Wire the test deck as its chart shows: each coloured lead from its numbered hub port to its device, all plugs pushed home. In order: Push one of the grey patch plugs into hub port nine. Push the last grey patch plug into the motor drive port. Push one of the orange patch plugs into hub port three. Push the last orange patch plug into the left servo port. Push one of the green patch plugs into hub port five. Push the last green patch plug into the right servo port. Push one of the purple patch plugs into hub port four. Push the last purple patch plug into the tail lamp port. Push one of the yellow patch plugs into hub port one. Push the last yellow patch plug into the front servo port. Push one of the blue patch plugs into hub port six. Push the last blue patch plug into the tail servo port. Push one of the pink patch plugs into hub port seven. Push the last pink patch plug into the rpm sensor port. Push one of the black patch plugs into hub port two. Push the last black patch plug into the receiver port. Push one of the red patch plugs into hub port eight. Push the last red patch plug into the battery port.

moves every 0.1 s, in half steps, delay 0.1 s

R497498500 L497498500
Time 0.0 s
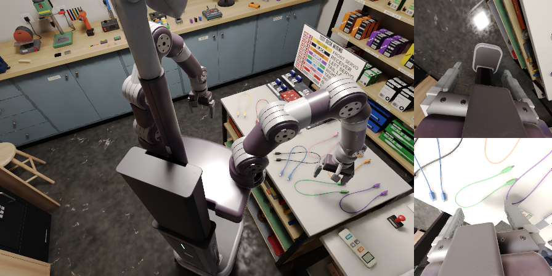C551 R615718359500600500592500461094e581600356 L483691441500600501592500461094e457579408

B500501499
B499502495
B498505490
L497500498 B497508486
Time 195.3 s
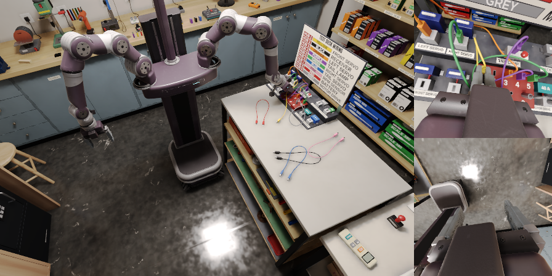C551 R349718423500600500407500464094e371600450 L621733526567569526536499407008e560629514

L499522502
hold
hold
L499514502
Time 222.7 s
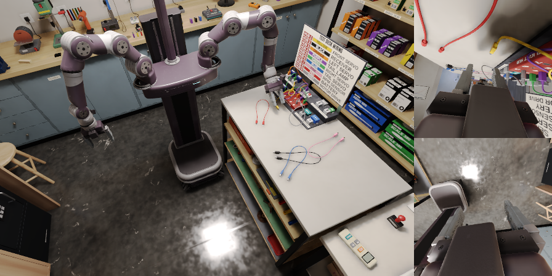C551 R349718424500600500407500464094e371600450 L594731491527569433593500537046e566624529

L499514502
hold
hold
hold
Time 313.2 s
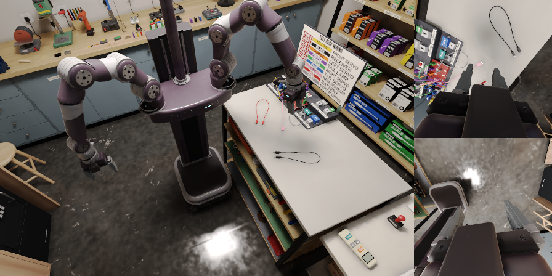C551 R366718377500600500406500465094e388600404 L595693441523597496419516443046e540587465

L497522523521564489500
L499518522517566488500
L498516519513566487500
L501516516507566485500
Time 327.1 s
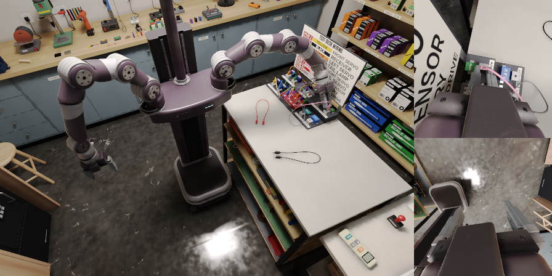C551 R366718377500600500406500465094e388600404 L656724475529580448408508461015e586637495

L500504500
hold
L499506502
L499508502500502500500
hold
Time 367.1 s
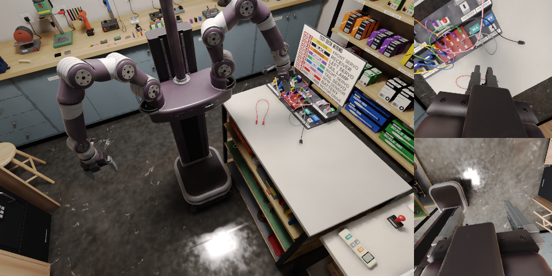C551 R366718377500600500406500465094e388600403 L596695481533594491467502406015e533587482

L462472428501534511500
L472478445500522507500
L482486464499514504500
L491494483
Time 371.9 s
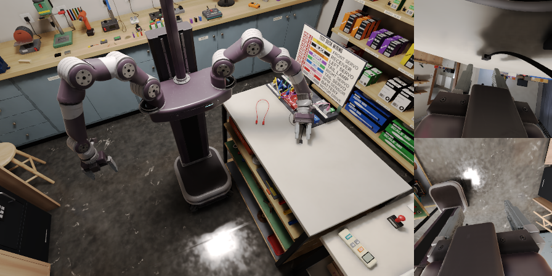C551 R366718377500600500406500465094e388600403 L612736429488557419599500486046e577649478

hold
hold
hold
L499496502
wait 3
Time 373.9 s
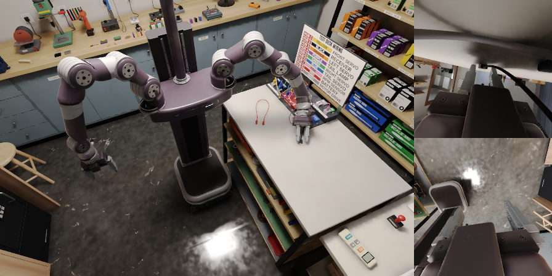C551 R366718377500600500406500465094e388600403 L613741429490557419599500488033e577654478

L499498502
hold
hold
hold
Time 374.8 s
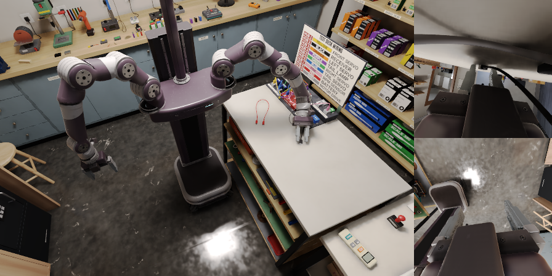C551 R366718377500600500406500465094e388600403 L613741429490557419599500488021e577654478

hold
hold
hold
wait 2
L499492502
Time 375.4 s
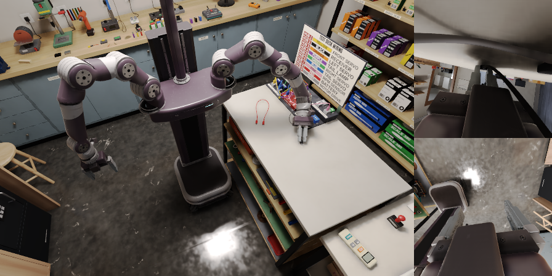C551 R366718377500600500406500465094e388600403 L613741429490557419599500488015e577654478

L499470502
L499442502501496506500
L500418500504484521500
L499406502507472533500
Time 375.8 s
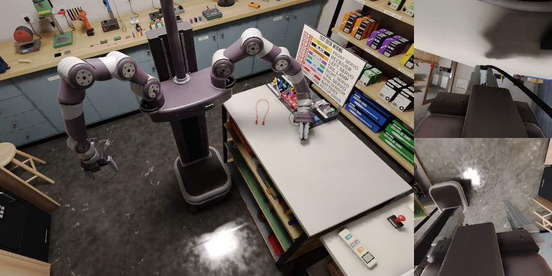C551 R366718377500600500406500465094e388600403 L613733429491558419600504491015e576648478

L499406502509466540500
L499414504511462544500
L501424506510460546500
L504430508510458546500
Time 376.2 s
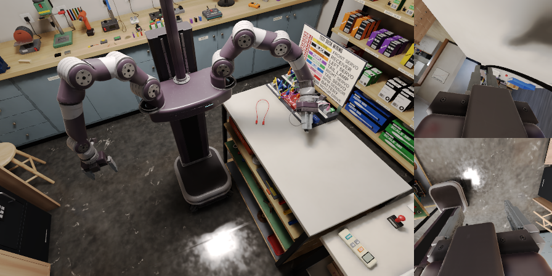C551 R366718377500600500406500465094e388600403 L613715430495561421593532519015e573629478

L506436512510458546500
L507440518509458545500
L509444525507456543500
L512452530508456542500
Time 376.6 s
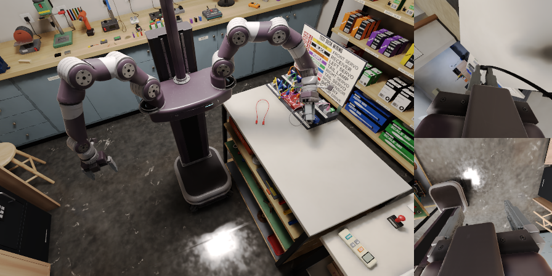C551 R366718377500600500406500465094e388600403 L614703432499564424570555545015e568615478

L516460535508456542500
L519466540507454543500
L520474543505452542500
L520480546505452542500
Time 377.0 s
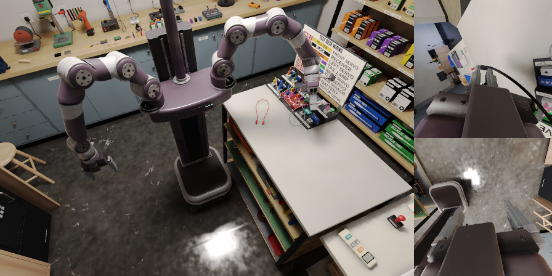C551 R366718377500600500406500465094e388600403 L618693441505569428525569567015e566607481

L519484547504452541500
L521488549503450538500
L522492547503450538500
L522496547502450540500
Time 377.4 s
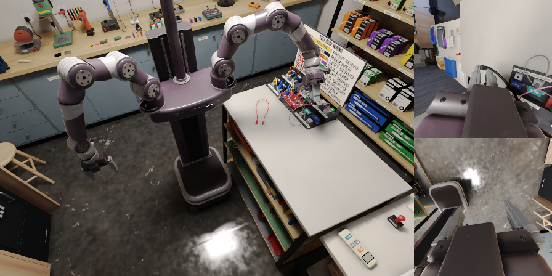C551 R366718377500600500406500465094e388600403 L622690451510572431478569569015e565604485

L522500550501448538500
L524500551502446537500
L524502551500446536500
L524504551499448534500
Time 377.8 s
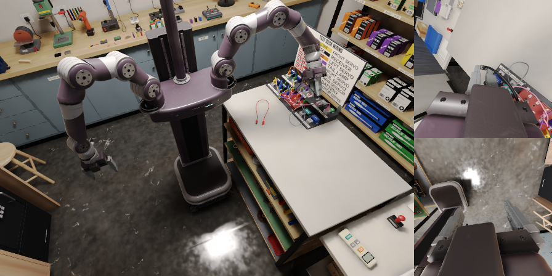C551 R366718377500600500406500465094e388600403 L627690462515576436435556551015e566603490

L524506554498446536500
L527510554499446534500
L530516556497446533500
L531522554496446532500
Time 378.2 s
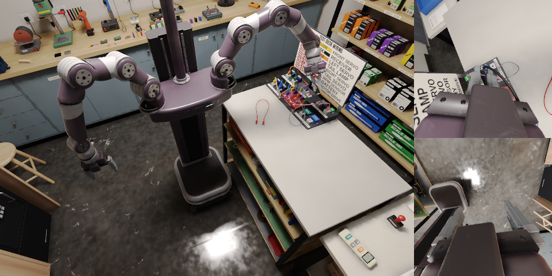C551 R366718377500600500406500465094e388600403 L632692474520578441408536518015e568604494

L534534551495446529500
L538548549495446529500
L538566539495448526500
L538580529496456522500
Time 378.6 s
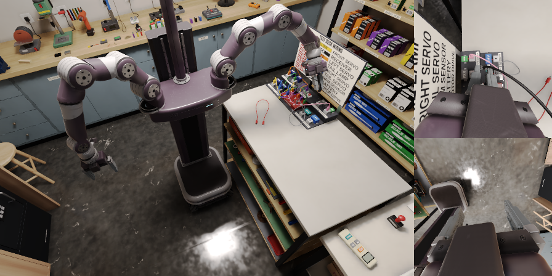C551 R366718377500600500406500465094e388600403 L640701485524581446404514478015e573611500

L535582520497474510500
L530576513500488503500
L520554507
L510534503
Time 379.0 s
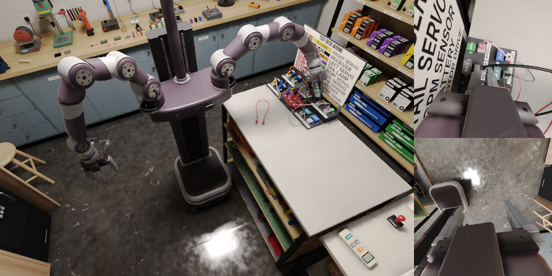C551 R366717377500600500406500465094e388600403 L647718490526582449408506462015e581626502

L504512501
hold
hold
hold
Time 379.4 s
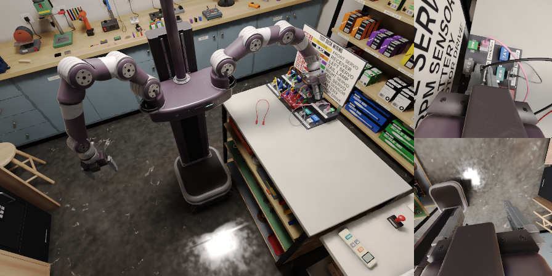C551 R366717377500600500406500465094e388600403 L648721490527582449408507461015e582630503

hold
hold
hold
L500502503
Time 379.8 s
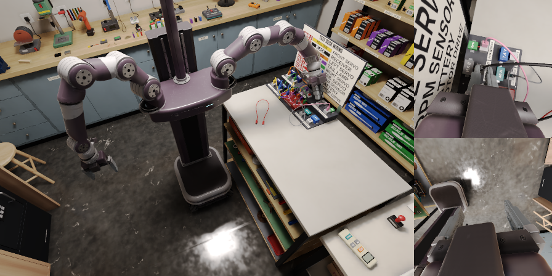C551 R366717377500600500406500465094e388600403 L648721490527582449408507462015e582630503

L507506508500502497500
L508514509
L503520502500500497500
L500522500
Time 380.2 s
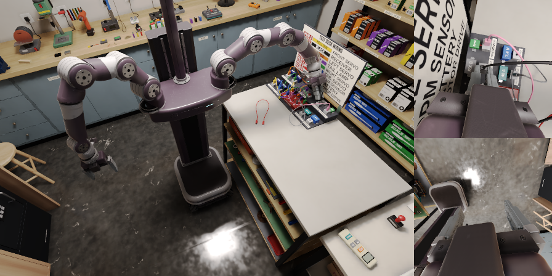C551 R366717377500600500406500465094e388600403 L649723491528581449408508462015e583633504

L498522499
L497522500
hold
L500518500
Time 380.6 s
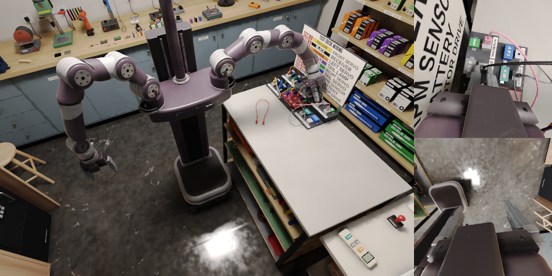C551 R366718377500600500406500465094e388600403 L649726491529580448408509462015e583636504

L500518500
L499514502
L499516502
L499518502
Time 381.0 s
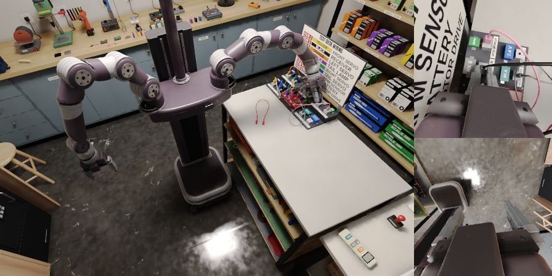C551 R366718377500600500406500465094e388600403 L649726491529580448408509462015e583637504

L500520500
L500522500
hold
hold
hold
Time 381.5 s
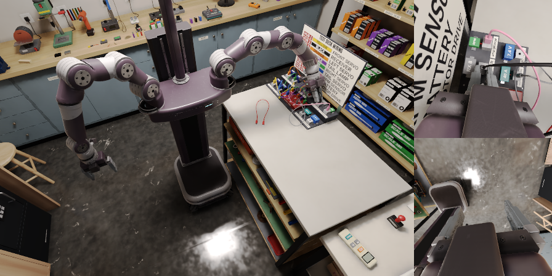C551 R366718377500600500406500465094e388600403 L649726491529580447408509462015e583637504

L500514500
L500502500
L500498500
hold
hold
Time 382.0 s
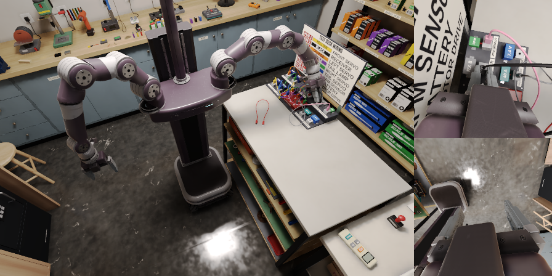C551 R366718377500600500406500465094e388600403 L649726491528581448408508462015e583636504

hold
L499500502501500498510
hold
hold
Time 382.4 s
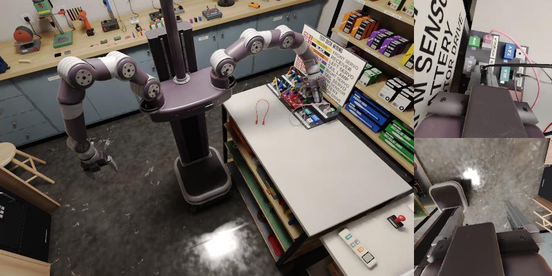C551 R366717377500600500406500465094e388600403 L649726491528581449408508462025e583636504

hold
L498498499
hold
L495486504
L487462513
L479432517
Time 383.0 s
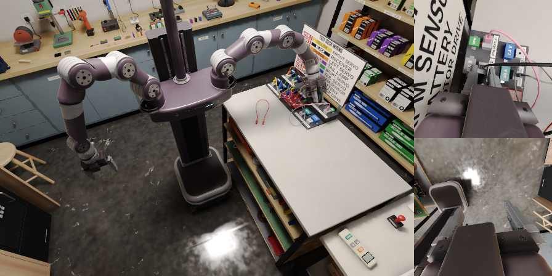C551 R366717377500600500406500465094e388600403 L649726491529581449408509462025e583635504

L471404518
L463386512500502500500
L460380499500504500500
L460394489503520492500
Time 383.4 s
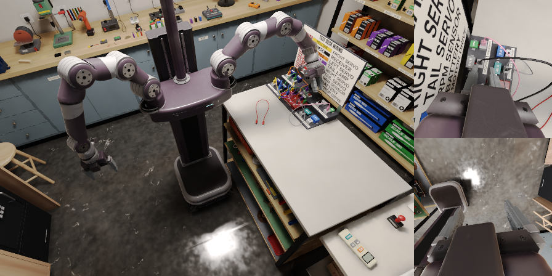C551 R366717377500600500406499465094e388600403 L645710494529581449408509462025e576618505

L463426486510544480500
L467454487515558474500
L469470488514562473500
L470480490512564471500
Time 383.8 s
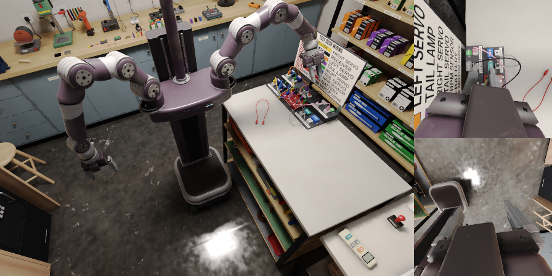C551 R366718377500600500406500465094e388600403 L635690492526582448403523488025e568604502

L471486488513564470500
L473488486512562469500
L474490485510560470500
L481494483509562469500
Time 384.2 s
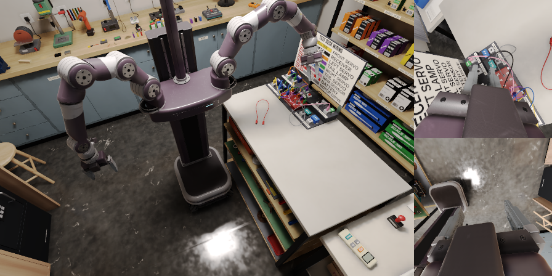C551 R366717377500600500406500465094e388600403 L629687489519582446416542535025e566601500

L489500479509564469500
L497506478506562469500
L503512480506560469500
L503514480504562468500
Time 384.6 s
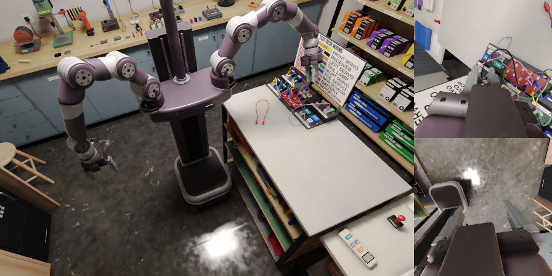C551 R366718377500600500406500465094e388600403 L627687485512583445453554570025e566602499

L497516480503562467500
L492514484502562468500
L487514485502560468500
L485514486500560467500
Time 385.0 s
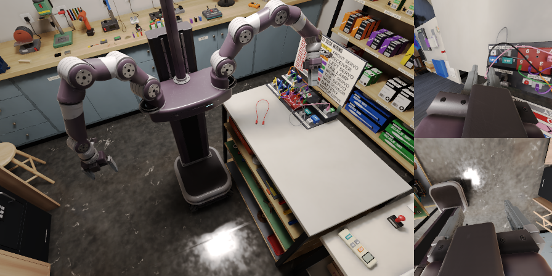C551 R366717377500600500406500465094e388600403 L627691481506583444503556583025e569605497

L484514488500560467500
L481514488499560469500
L481512488497560468500
L481512488497560468500
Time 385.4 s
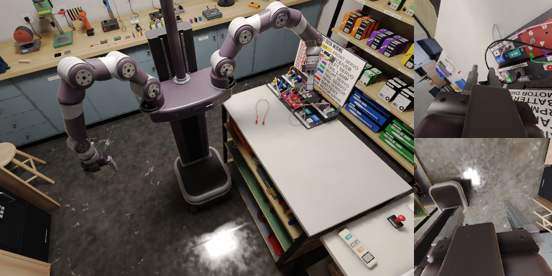C551 R366718377500600500406500465094e388600403 L624694478500583444552548571025e570607496

L479514489496562469500
L476514489494562468500
L476516489492560468500
L474516488492560468500
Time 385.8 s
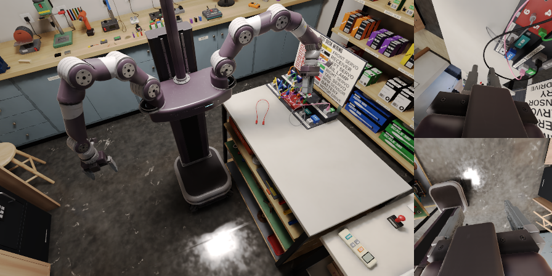C551 R366718377500600500406500465094e388600403 L619697475493582444587532537025e570609495

L473516486492560468500
L471516485492556471500
L470518487491550475500
L475516490493538480500
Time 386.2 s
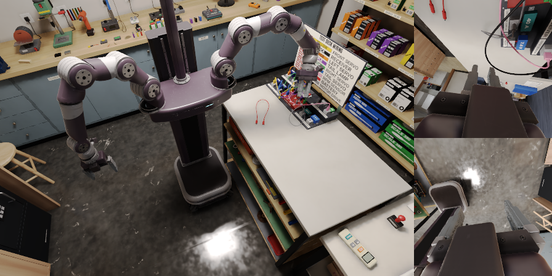C551 R366718377500600500406500465094e388600403 L614701472487582444599511493025e570610493

L480512493495526486500
L486506495498514493500
hold
hold
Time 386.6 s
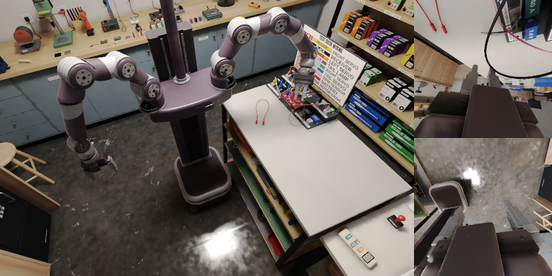C551 R366718377500600500406500465094e388600403 L610704470484581444596500473025e570611492

hold
hold
B498498500
L500498500 B492491500
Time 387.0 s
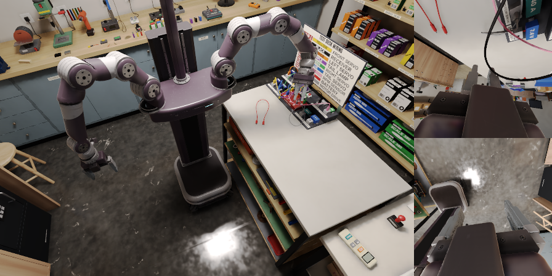C551 R366718377500600500406500465094e388600403 L609704470484581444596500472025e570611492

B483479500
B474468501
B468461501
B465457501
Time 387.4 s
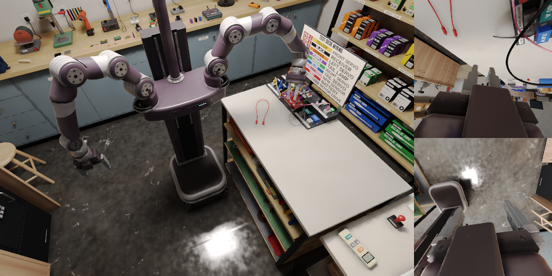C551 R357717380499600500407499464094e378600407 L601705473483581444596500472025e559611495

B465457501
B469462501
B476471500
B486483500
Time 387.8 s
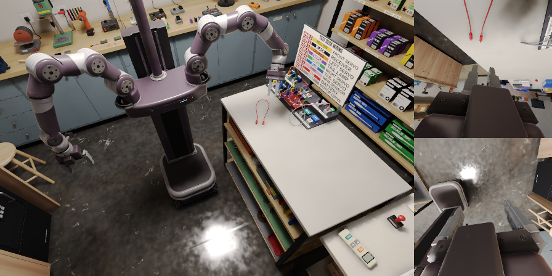C551 R332718388500600500407500464094e357600414 L575704482484581444596500473025e538611503

hold
hold
hold
hold
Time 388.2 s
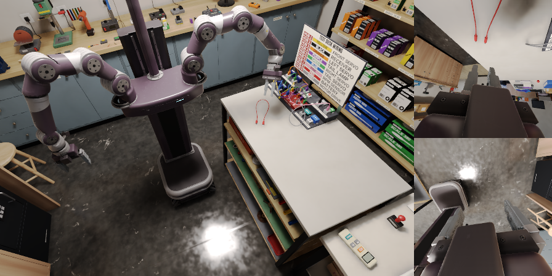C551 R330718389500600500407500464094e351600415 L572704482484581444596500473025e533611505

hold
hold
hold
hold
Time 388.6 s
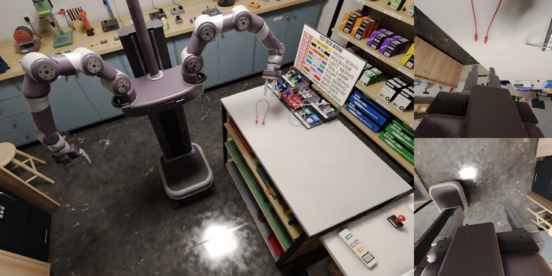C551 R329718389500600500407500464094e351600415 L572704482484581444596500472025e533611505

L499518489496500502521
L493536477492498504500
L490554464484498505500
L487568457474498508500
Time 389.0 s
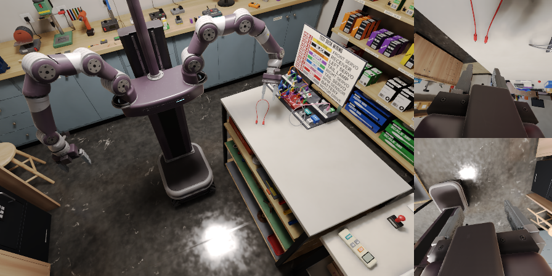C551 R330718389500600500407500464094e351600415 L572709479483578440596500473046e534614504

L489576456471496508500
L489578459472496506500
L490574470478498506500
L493566482486498502500
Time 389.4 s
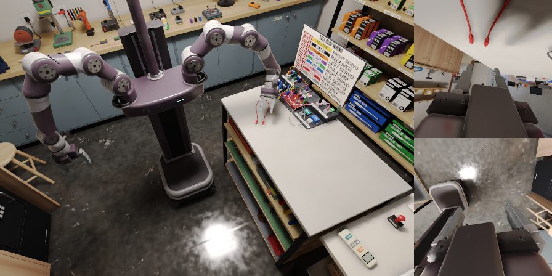C551 R330717389500600500407500464094e351600415 L570726470479564426596501474046e541632505

L496550492493498500500
L498534499
L499516502
hold
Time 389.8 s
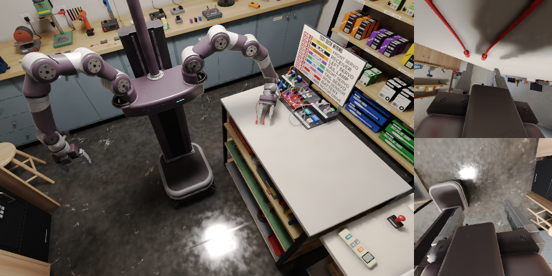C551 R330718389500600500407500464094e351600415 L569736468479560423597500474046e544644505

hold
hold
L499500502500500500481
L497504500
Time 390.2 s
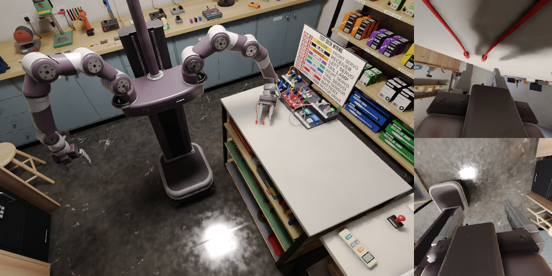C551 R330718389500600500407500464094e351600415 L569736468479560423597500474040e544644505

L497508500
L497510500
L499510502
L500510500
